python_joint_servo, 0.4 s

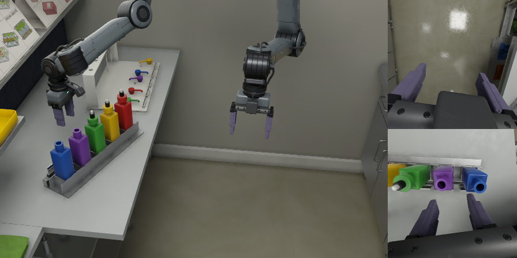R joints 35 -13 17 50 70 -68 -5, 552 -260 262, 0 0 -100, 94 34 0, 52. L joints -18 3 9 124 20 -98 -2, 344 352 360, 16 7 -98, 42 -91 0, 94. Torso joints 776. Base. Camera 1325 870 1183, -64 -48 -60, -60 80 1
right.servo_j([0.612, -0.226, 0.301, 0.878, 1.215, -1.194, -0.089])
right.gripper.move(0.052)
left.servo_j([-0.309, 0.057, 0.159, 2.167, 0.356, -1.713, -0.039])
left.gripper.move(0.094)
torso.move(0.776)
base.move(0.000, 0.000, 0.000)

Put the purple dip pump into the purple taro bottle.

right.servo_j([0.308, -0.028, 0.026, 1.255, 1.288, -1.535, -0.098])
right.gripper.move(0.058)
left.servo_j([-0.310, 0.056, 0.159, 2.166, 0.356, -1.711, -0.039])
torso.move(0.777)
